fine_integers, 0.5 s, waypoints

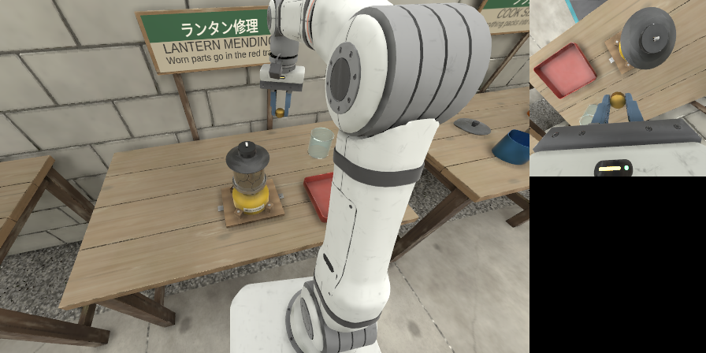R 548 36 353, 0 0 -100, 27 96 0, 27. Camera 2 141 676, 67 -7 -74, -11 -99 0
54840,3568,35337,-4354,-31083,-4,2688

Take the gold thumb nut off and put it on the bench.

58411,-1568,26356,-10136,-29776,107,0
